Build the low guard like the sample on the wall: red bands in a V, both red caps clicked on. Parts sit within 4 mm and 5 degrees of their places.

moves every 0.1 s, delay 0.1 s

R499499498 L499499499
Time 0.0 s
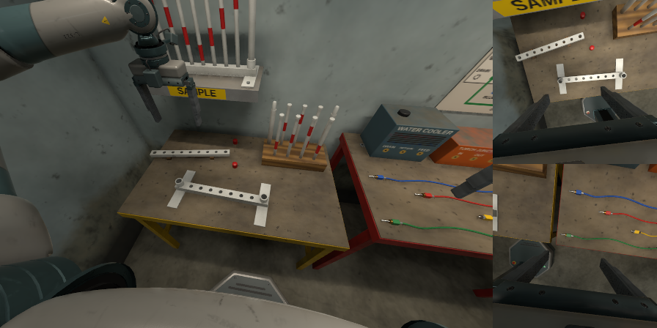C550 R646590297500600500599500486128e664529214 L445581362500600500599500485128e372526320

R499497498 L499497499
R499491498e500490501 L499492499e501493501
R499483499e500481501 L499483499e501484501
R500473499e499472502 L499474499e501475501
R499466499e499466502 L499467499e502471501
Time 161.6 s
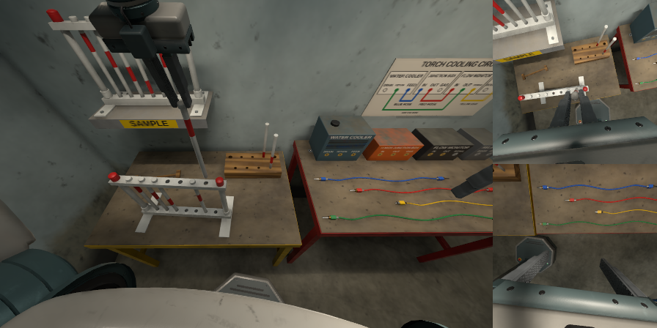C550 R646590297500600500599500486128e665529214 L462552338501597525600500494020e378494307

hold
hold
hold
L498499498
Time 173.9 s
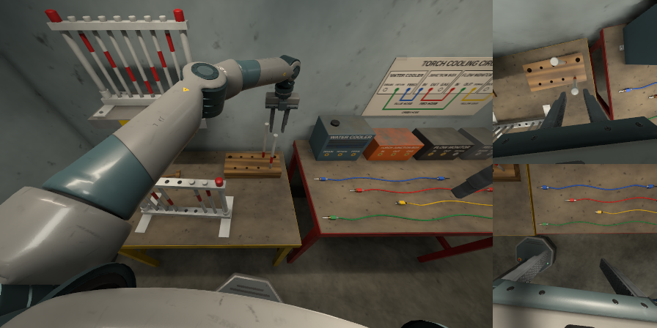C550 R646590297500600500599500486128e664529214 L536623403500600500600500494042e474546344

L498519498500500500496
L498519498
L498516498
L498510498
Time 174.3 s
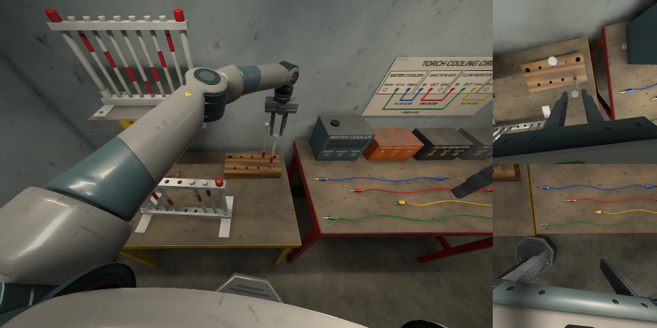C550 R646590297500600500599500486128e664529214 L536628403500600500600500494034e475550344

hold
hold
L499499498500500500466
hold
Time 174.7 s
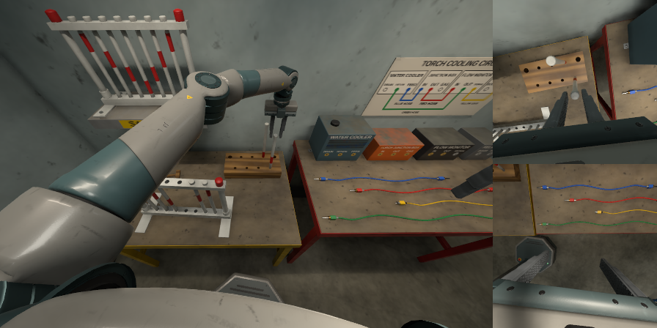C550 R646590297500600500599500486128e664529214 L536631403500600500600500494034e475551344

hold
hold
L498499499
hold
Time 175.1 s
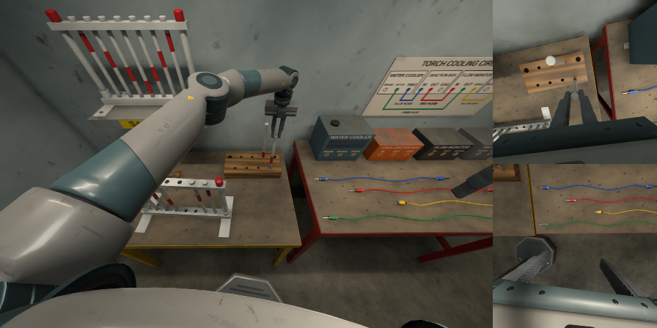C550 R646590297500600500599500486128e664529214 L536631403499600500600501494021e476551344

hold
hold
L498493498
L498485498
L498469498
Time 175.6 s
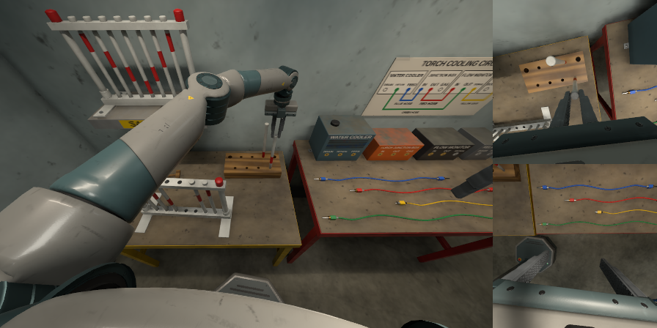C550 R646590297500600500599500486128e664529214 L536631403499600500600501494021e475551344

L498454498
L495441496
L489434493
L478434486e468455503
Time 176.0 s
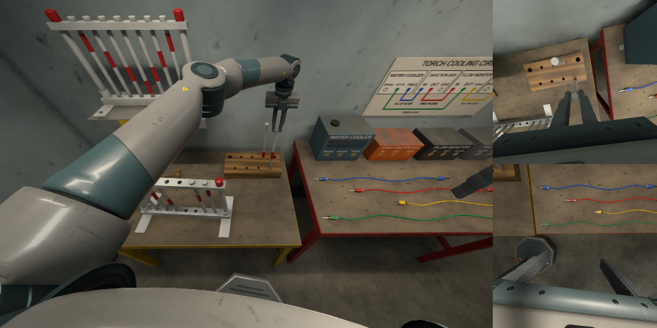C550 R646590297500600500599500486128e664529213 L536620403500600500600500494021e474545344

L466437480500499499500e450452504
L456443474
L449447470
L446451467
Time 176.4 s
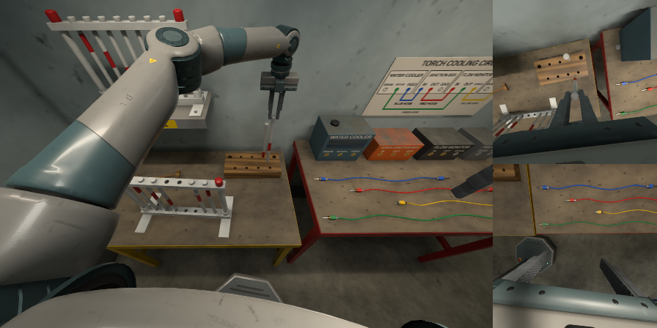C550 R645590297500600500599500486128e664529213 L528600398500600501600500495021e459529345

L445453465
L445456464
L444458463
L443460462e438473483
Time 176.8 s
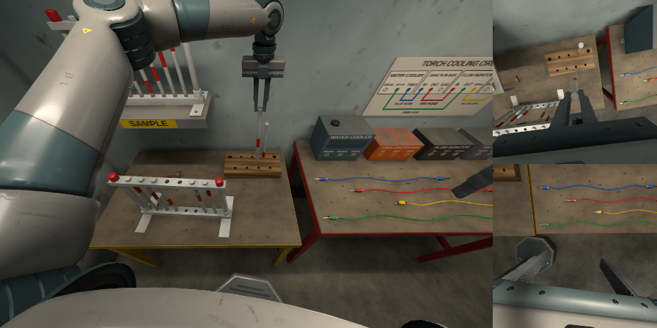C550 R646590297500600500599500486128e664529213 L512586389500600501600500495021e438518344

L441463461e439475480
L441464460
L441465460
L442464460
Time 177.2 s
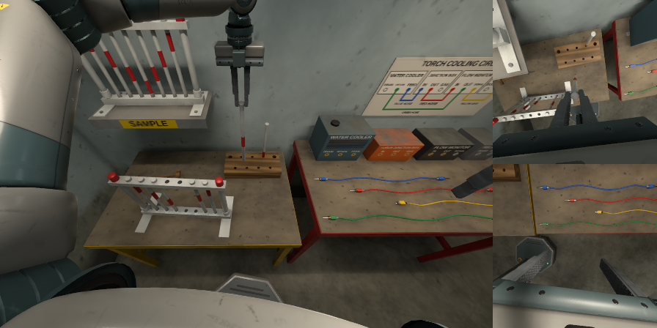C550 R646590297500600500599500486128e664530214 L494574377500600501600500495021e418509338

L442463460
L443462460e447486469
L443462459e449487467
L442466458e449491465
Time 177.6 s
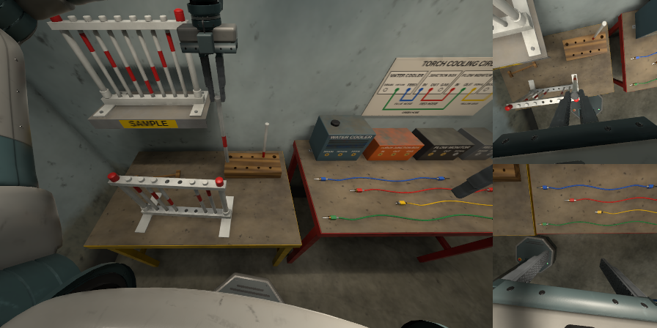C550 R646590297500600500599500486128e664530214 L477563365500600500600500495021e400505329

L441470457e448497464
L439477457e447503462
L438484456e446509461
L438491457e448514461
